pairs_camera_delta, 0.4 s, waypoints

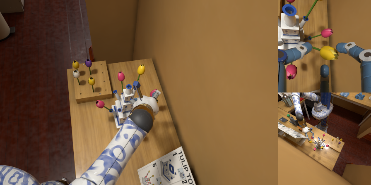R 38 35 832, 14 -19 97, 98 19 -11, 51, tips 0 -34 147, 29 16 147, -28 16 147. Base. Camera 1794, 9 -51 -86

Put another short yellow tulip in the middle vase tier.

position x=-143 y=-65 z=+19 rotation rx=-6.8 ry=+7.8 rz=-5.7 grip=+9 thumb thumb_x=+0 thumb_y=-4 thumb_z=+0 index index_x=+4 index_y=+2 index_z=+0 middle middle_x=-4 middle_y=+2 middle_z=+0 | base forward=+0 left=+0 turn_left=+0.0
